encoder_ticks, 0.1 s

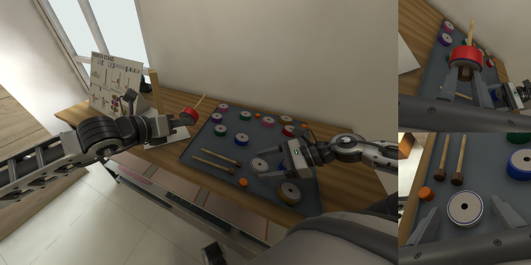R joints 88 120 -117 128 -54 38 -75, 277 -333 32, 48 60 -64, 78 -63 0, 84. L joints 66 28 -74 115 -131 36 57, 433 -113 169, 36 -87 -35, -72 -49 49, 22. Torso joints 335. Base. Head -23 42. Camera 117 -33 415, 69 -29 -67, -39 -92 0
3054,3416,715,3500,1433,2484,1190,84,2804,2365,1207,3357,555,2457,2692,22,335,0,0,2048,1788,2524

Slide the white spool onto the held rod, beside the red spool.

3057,3401,690,3492,1434,2462,1177,84,2804,2365,1207,3357,555,2456,2692,0,335,0,0,2048,1787,2524
